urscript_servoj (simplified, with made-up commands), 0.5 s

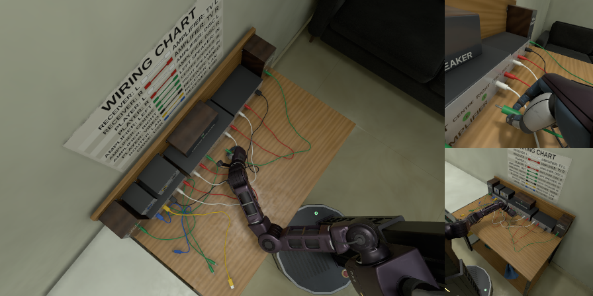R joints 55 10 73 89 107 68 -109, 325 -630 67, 27 -42 -87, -84 -54 0, 2, tips 14 29 104, 13 49 105, 5 37 53, -9 36 47, -18 35 43. Torso joints 559. Base. Camera 459 -388 1240, -9 -23 -97, -92 39 0
servoj([0.9576, 0.1784, 1.2662, 1.5606, 1.8661, 1.1864, -1.9072])
rq_move(250)
set_thumb([0.014, 0.029, 0.104])
set_index([0.013, 0.049, 0.105])
set_middle([0.005, 0.037, 0.053])
set_ring([-0.009, 0.036, 0.047])
set_little([-0.018, 0.035, 0.043])
set_torso([0.559])
set_base([0.000, 0.000, 0.0000])

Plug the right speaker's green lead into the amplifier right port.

servoj([0.9405, 0.2868, 1.2947, 1.3418, 1.8178, 1.1527, -1.7245])
rq_move(255)
set_thumb([0.015, 0.042, 0.101])
set_index([0.015, 0.037, 0.101])
set_ring([-0.009, 0.036, 0.048])
set_base([0.000, 0.000, -0.0001])
